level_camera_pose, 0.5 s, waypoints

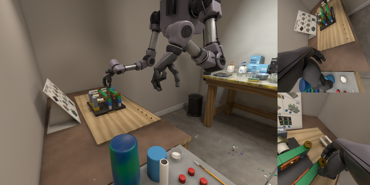R -300 323 1169, -1 100 -1, -79 0 61, 32, tips 14 23 124, 23 71 125, 5 69 125, -12 43 56, -28 40 51. L 118 168 559, 16 93 -34, 86 -30 -41, 65, tips 15 -7 125, 24 -86 125, 5 -87 125, -11 -40 66, -27 -37 60. Base. Camera 466, -2 32 95, 100 5 0
R425581542499600499421500561032t500500500i500500500m500500500r500500500l500500500 L530542390516593466586470459065t500500500i500500500m500500500r500500500l500500500 B500500500

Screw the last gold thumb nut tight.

R425581542499600498408498460032t501500500r500498509l500498507 L530542390516593466586470460065m500499500r500500499
